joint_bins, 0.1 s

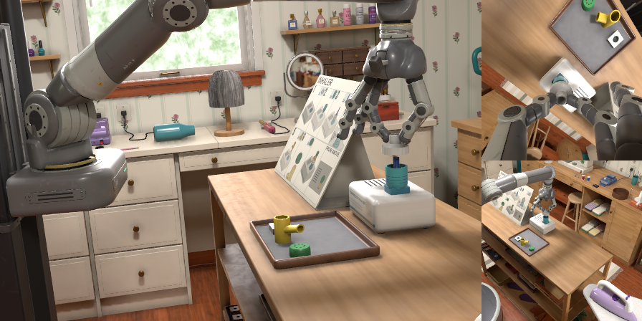R joints 36 53 51 57 -69 104 -167, 727 -146 189, -3 3 -100, -75 66 4, 15, tips 0 -21 175, 30 96 176, 0 18 177, -30 95 176. Torso joints 730. Base. Camera 396 -1305 399, 3 98 -20, 100 -4 -8

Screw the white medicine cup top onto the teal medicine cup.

128 128 128 128 128 128 128 1 128 128 128 128 127 129 128 128 128 128 128 128 128 128 128 128
